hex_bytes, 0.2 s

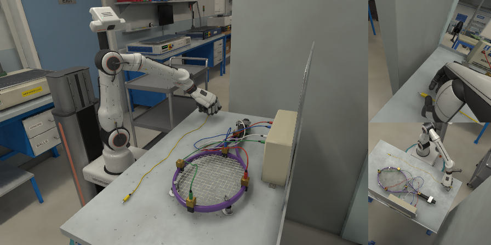R 124 602 1344, 11 95 28, 93 0 -37, 9, tips 24 45 154, 25 88 157, 8 62 105, -14 57 93, -30 55 84. Base. Camera 619, -2 44 90, 100 5 0

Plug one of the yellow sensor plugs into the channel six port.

8098058A28058077EDEFD800800800800800800800800800800800800800800800800800800
